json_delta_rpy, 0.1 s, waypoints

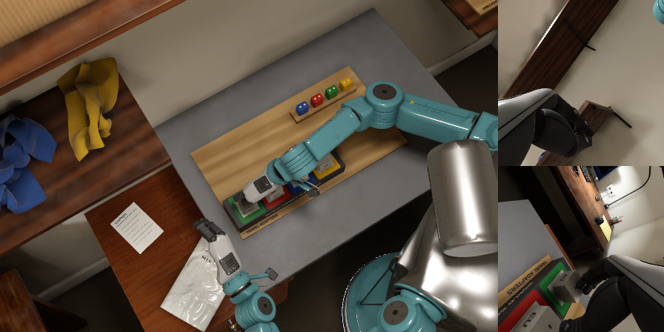R 549 115 963, 27 -22 -94, 44 90 -8, 53, tips 15 13 124, 21 80 126, 4 81 125. L 565 302 1143, 89 -25 -37, -32 23 -92, 0, tips 14 -41 123, 22 -50 125, 4 -50 125. Base. Camera 214 528 2421, 25 -29 -92, -83 -56 -4

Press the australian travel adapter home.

{"right": {"position": {"x": -0.4, "y": -1.1, "z": -6.7}, "rotation": {"roll": -0.2, "pitch": 0.0, "yaw": 0.0}, "grip": 0.56, "thumb": {"thumb_x": -0.2, "thumb_y": 0.0, "thumb_z": 0.0}, "index": {"index_x": 0.2, "index_y": 0.5, "index_z": 0.1}, "middle": {"middle_x": -0.9, "middle_y": 0.2, "middle_z": -0.1}}, "left": {"position": {"x": 0.2, "y": -0.1, "z": 0.0}, "rotation": {"roll": -0.7, "pitch": -0.3, "yaw": -0.2}, "thumb": {"thumb_x": 0.5, "thumb_y": -1.5, "thumb_z": -0.3}, "index": {"index_x": -0.3, "index_y": 1.7, "index_z": -0.2}, "middle": {"middle_x": 0.2, "middle_y": 0.3, "middle_z": -0.1}}, "base": {"forward": 0.0, "left": -0.2, "turn_left": 0.0}}
